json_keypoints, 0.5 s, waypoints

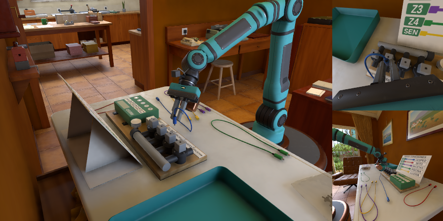R 744 287 148, 48 50 -73, 72 -69 0, 13. Camera 980 999 558, -24 -86 -46, -96 27 -1
{"arm": {"points": [686.7, 227.9, 235.3, 732.3, 298.6, 148.3, 755.9, 276.0, 148.4]}}

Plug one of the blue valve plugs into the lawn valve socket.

{"arm": {"points": [706.3, 248.9, 223.6, 758.1, 314.6, 136.9, 772.5, 300.7, 137.4]}}
